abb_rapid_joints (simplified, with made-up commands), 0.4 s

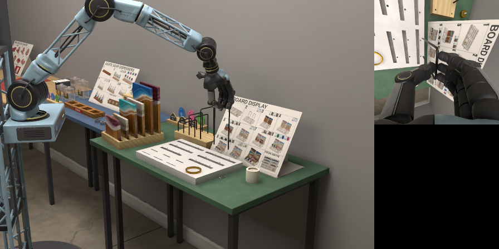R joints 14 38 10 81 12 46 -50, 897 -33 274, 29 22 -93, 75 55 36, 0, tips 0 -13 175, 30 11 178, 0 11 178, -30 10 178. Torso joints 526. Base. Camera 505 -2070 812, 11 95 -29, 99 -12 0
MoveAbsJ [13.5,37.8,9.9,81.2,11.9,46.5,-49.5], v10, fine, tool0;
g_MoveTo 0.1;
Set_thumb [0.0,-12.6,175.0];
Set_index [30.3,11.0,177.5];
Set_middle [0.0,10.7,177.6];
Set_ring [-30.3,10.5,177.6];
Set_torso [525.7];
Set_base [0.0,0.0,0.0];

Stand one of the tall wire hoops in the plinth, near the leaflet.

MoveAbsJ [13.6,39.5,9.0,80.7,11.6,44.9,-48.5], v80, fine, tool0;
g_MoveTo 0.0;
Set_thumb [0.0,6.0,165.7];
Set_index [30.3,1.1,173.5];
Set_middle [0.0,0.8,173.6];
Set_ring [-30.3,0.5,173.6];
